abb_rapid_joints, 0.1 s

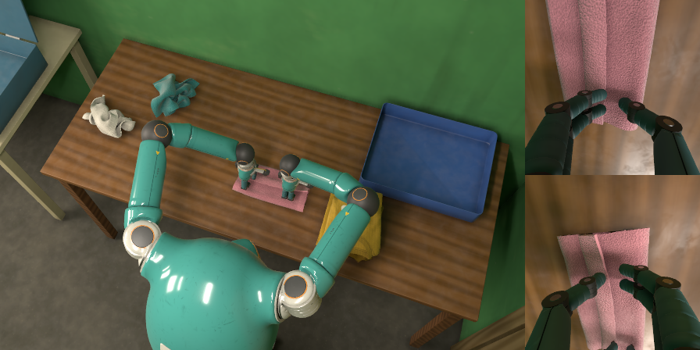R joints 103 43 -96 96 -94 66 76, 495 -73 50, 9 0 -100, -100 1 -9, 17, tips 0 -18 145, 12 17 147, -12 17 146. L joints 111 45 -108 99 -88 58 -104, 486 90 48, 9 1 -100, -100 0 -9, 15, tips 0 17 145, 12 -15 146, -12 -16 146. Torso joints 452. Base. Camera -292 -304 1775, 42 18 -89, 34 -94 -3
T_ROB_R: MoveAbsJ [103.0,43.5,-95.7,95.9,-93.7,66.3,75.9], vmax, fine, tool0;
T_ROB_R: g_MoveTo 17.2;
T_ROB_R: Set_thumb [0.0,-17.6,145.1];
T_ROB_R: Set_index [11.5,16.8,146.6];
T_ROB_R: Set_middle [-11.5,16.8,146.4];
T_ROB_L: MoveAbsJ [110.7,44.5,-107.6,99.0,-88.5,57.6,-103.7], vmax, fine, tool0;
T_ROB_L: g_MoveTo 15.2;
T_ROB_L: Set_thumb [0.0,16.6,145.1];
T_ROB_L: Set_index [11.5,-15.4,146.2];
T_ROB_L: Set_middle [-11.5,-15.8,146.0];
Set_torso [451.8];
Set_base [0.0,0.0,0.0];

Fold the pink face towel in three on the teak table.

T_ROB_R: MoveAbsJ [102.4,43.1,-95.9,95.4,-94.1,66.0,75.8], vmax, fine, tool0;
T_ROB_R: g_MoveTo 17.7;
T_ROB_R: Set_thumb [0.0,-17.9,145.1];
T_ROB_R: Set_index [11.5,17.3,146.1];
T_ROB_R: Set_middle [-11.5,16.5,146.0];
T_ROB_L: MoveAbsJ [110.0,44.1,-107.8,98.5,-88.9,57.3,-103.7], vmax, fine, tool0;
T_ROB_L: g_MoveTo 18.0;
T_ROB_L: Set_thumb [0.0,18.1,145.5];
T_ROB_L: Set_index [11.5,-16.6,146.5];
T_ROB_L: Set_middle [-11.5,-17.2,146.3];
Set_base [0.0,0.1,0.0];
